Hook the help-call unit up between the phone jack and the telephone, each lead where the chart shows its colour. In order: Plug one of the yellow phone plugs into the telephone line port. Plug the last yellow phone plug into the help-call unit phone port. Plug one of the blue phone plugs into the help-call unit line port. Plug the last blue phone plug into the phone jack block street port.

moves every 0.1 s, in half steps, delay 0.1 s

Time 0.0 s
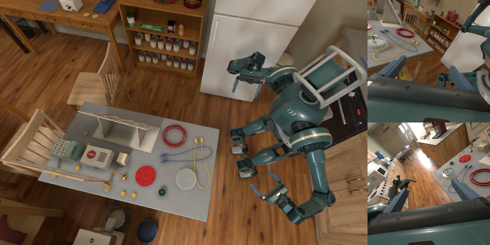C561 R586686397462531413417531547110e598729489 L608737300452531582584489554110e698753278

hold
B501501499
B503504498
B505508496
B508513494
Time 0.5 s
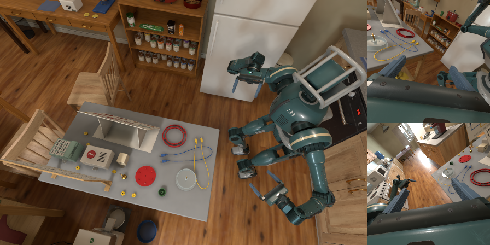C561 R586686396462531413418531547110e598729488 L607737299452531582584489553110e697753277

B511517492
B513521489
B515524488
B517527486
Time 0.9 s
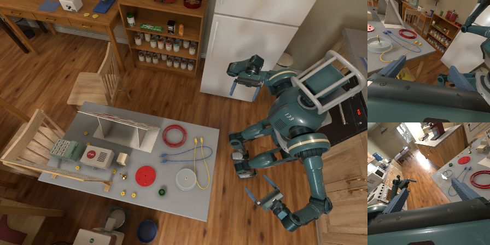C561 R581686390459531414419531550110e596729483 L600737293454531583585489551110e691753270

B520529485
B521532484
B522534483
B523536482
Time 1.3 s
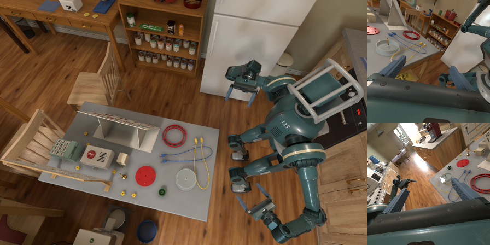C561 R574686381455531416421531553110e593729473 L588737283458531585588489547110e678753256

B524537481
B525537481
B525537481
B524537481
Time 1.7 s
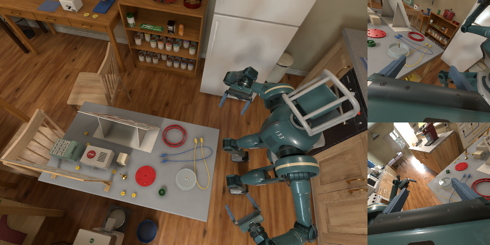C561 R564686370451531419425531558110e588729461 L572737271463531588590489542110e661753239

B523536481
B523535482
B522533483
B520530485
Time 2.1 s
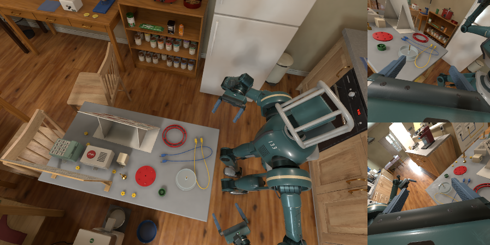C561 R553686360446531422428531562110e583729450 L556737261468531590592488537110e642753224

B518528486
B516526487
B514522488
B512518490
